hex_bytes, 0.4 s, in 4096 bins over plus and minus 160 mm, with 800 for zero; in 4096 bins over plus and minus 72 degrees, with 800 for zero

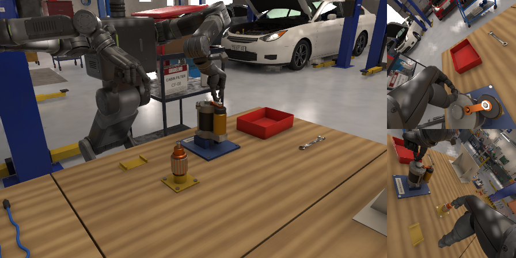R -199 232 870, 0 100 0, 97 0 -23, 93, tips 15 -7 124, 23 101 125, 6 101 126, -10 40 66, -21 39 60. L 87 316 1073, 0 100 0, -65 0 -76, 2, tips 15 -35 124, 16 -58 125, 6 -45 63, -10 -43 56, -22 -42 51. Base. Camera 1312, -1 39 92, 100 2 0

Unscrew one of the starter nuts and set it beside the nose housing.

8008008008008008000778008008008008008008008008008008008008008008007F77F88048038007ABF117E489D8287DE758837800800800800800800800800800800800800
